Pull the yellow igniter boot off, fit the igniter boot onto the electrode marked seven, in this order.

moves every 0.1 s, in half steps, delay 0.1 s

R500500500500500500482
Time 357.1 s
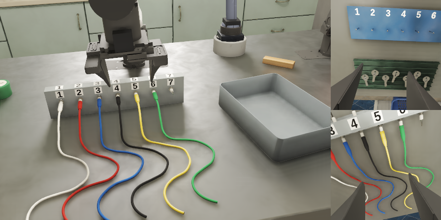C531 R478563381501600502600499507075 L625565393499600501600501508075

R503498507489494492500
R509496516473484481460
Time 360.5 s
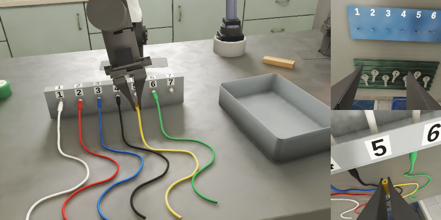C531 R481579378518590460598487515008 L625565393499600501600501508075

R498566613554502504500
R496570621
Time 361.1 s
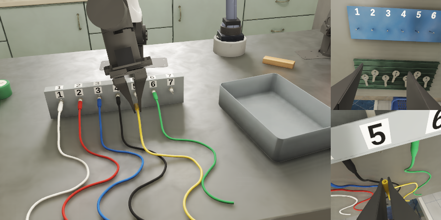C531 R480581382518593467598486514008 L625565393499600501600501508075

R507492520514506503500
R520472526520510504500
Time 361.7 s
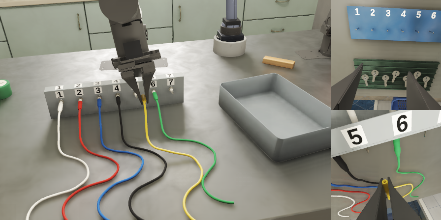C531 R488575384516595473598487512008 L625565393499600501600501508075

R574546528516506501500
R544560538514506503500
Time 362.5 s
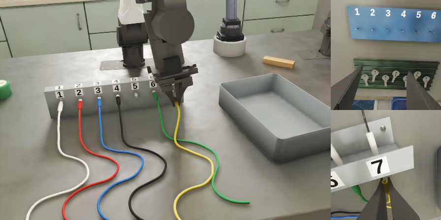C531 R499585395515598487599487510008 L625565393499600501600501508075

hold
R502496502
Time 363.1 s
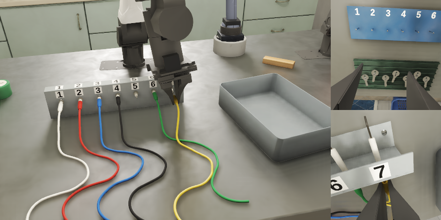C531 R499584396515598486599487511008 L625565393499600501600501508075

R501494508492502499500
R499494514
R498494520496500499500
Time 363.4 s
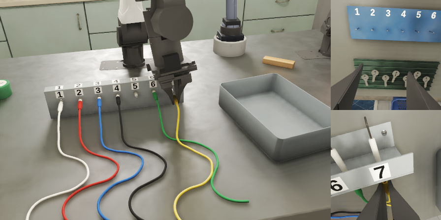C531 R499584396515598485598487511008 L625565393499600501600501508075

R494496533504500503500
R491500547513500504500
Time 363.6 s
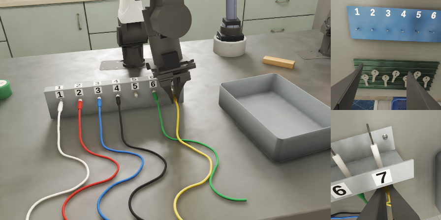C531 R499584398515598484598486511008 L625565393499600501600501508075

R491502551515500505500
R489504551517500505500
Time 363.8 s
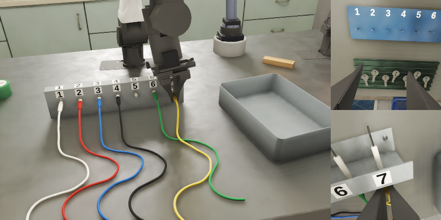C531 R499584398515597484598486511008 L625565393499600501600501508075

hold
hold
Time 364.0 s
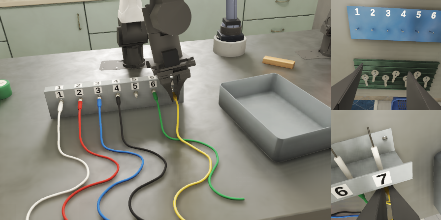C531 R499584398515598484598486511008 L625565393499600501600501508075

R483504603542500506500
R475500660566500508500
R462490719591500515500
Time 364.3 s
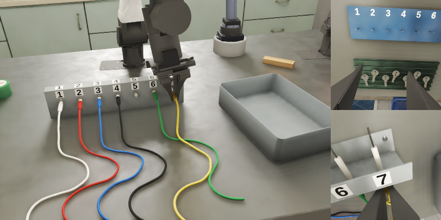C531 R498584399515598485598487511008 L625565393499600501600501508075

R451476770614500519500
R443460801630500524500
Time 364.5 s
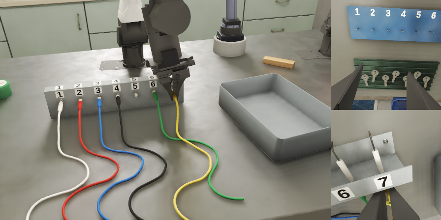C531 R498584400515598486598487511008 L625565393499600501600501508075

R437448826642500526500
R439446822642500526500
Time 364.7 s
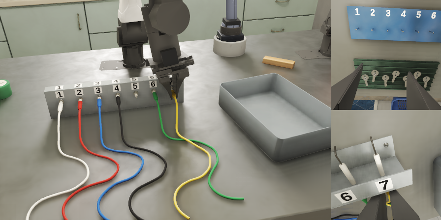C531 R497584402514598487599487511008 L625565393499600501600501508075

R440442816
hold
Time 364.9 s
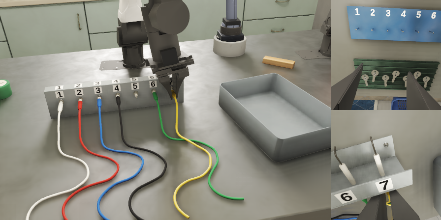C531 R497584403514598488599487511008 L625565393499600501600501508075

hold
R500500500500500500500 L500500500
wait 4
R498504479491500503500
R502502454482502501500
R504502446480502500500
hold
hold
R499504482494500501500
R496506509504498503522
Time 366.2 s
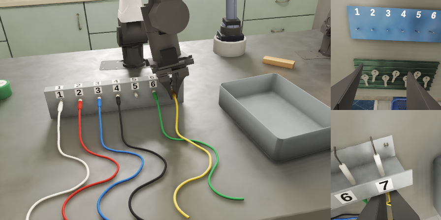C531 R498584400516597484598486511008 L625565393499600501600501508075

R495506515506498501500
R495506517
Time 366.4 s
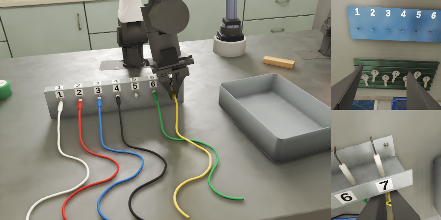C531 R498584400516597484598486511019 L625565393499600501600501508075

hold
R493500517
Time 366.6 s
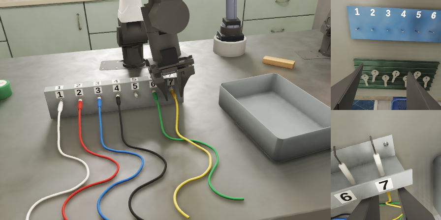C531 R498584400516597484598486511030 L625565393499600501600501508075

R488474522510496502500
R480440529512494500511
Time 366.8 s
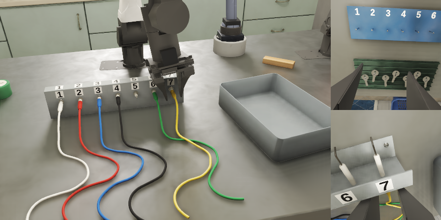C531 R498584401516598485598486511030 L625565393499600501600501508075

R469396535512494500500
R459362533508494499534
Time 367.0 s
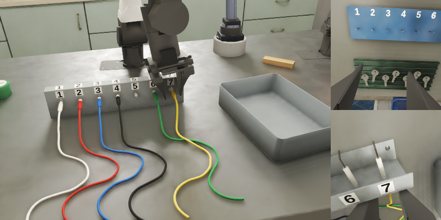C531 R497583402515598487598486511041 L625565393499600501600501508075

R461358525498496498500
R466380520494498497500
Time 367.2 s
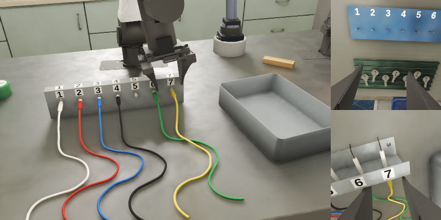C531 R494572402515598487598486511073 L625565393499600501600501508075

R476422520496498497500
hold
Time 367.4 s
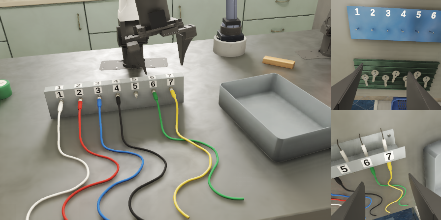C531 R492563402516597483598486511075 L625565393499600501600501508075

hold
R498488512
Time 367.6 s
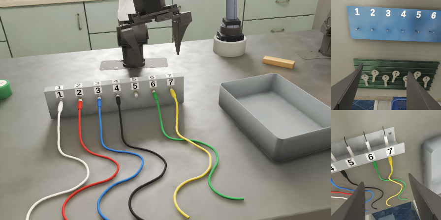C531 R491561403516597484598486511075 L625565393499600501600501508075

hold
hold
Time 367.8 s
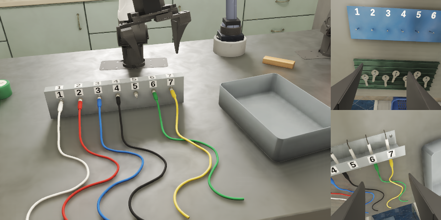C531 R490561404515598485598486511075 L625565393499600501600501508075

hold
hold
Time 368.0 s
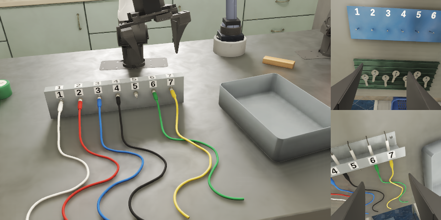C531 R490561405515598486598486511075 L625565393499600501600501508075

hold
hold
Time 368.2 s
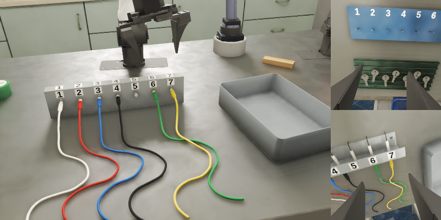C531 R490561405515598486598486511075 L625565393499600501600501508075

hold
hold
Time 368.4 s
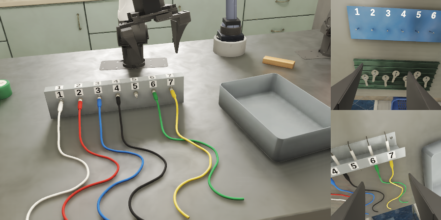C531 R490561405515598486598486511075 L625565393499600501600501508075

hold
hold
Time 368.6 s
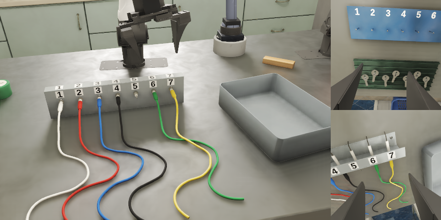C531 R490561405515598486598486511075 L625565393499600501600501508075

done
